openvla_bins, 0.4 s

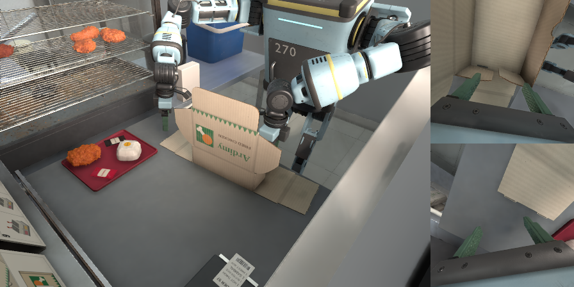R -199 -93 1079, -10 75 65, 11 66 -74, 89. L 169 33 846, -2 78 63, 56 -51 65, 90. Base. Camera 630, 3 -79 -61

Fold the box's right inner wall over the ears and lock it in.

128 129 127 128 128 128 206 128 128 128 128 128 128 209 128 128 128
